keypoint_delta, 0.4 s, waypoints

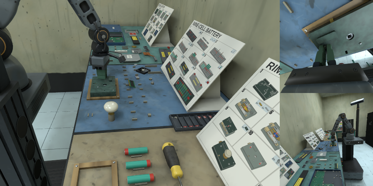R -159 383 787, 1 100 -1, -10 -1 -99, 8. Base. Camera 1225, 2 51 86, 100 -4 0

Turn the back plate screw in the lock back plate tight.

R506499509513500483485500517 B500500500
